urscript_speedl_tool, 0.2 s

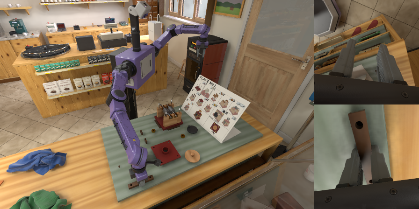R -86 783 420, 0 100 0, 39 0 -92, 19. L 380 493 1401, 0 100 0, 99 0 -16, 38. Base. Camera 816, 0 59 81, 100 1 0

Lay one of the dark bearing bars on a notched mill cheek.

speedl(in_tool([0.028, -0.026, -0.140, 0.00, 0.00, 0.00]), a=5) # right
rq_move(255) # right
speedl(in_tool([0.000, 0.000, 0.000, 0.00, 0.00, 0.00]), a=5) # left
rq_move(153) # left
set_base([0.000, 0.000, 0.00])
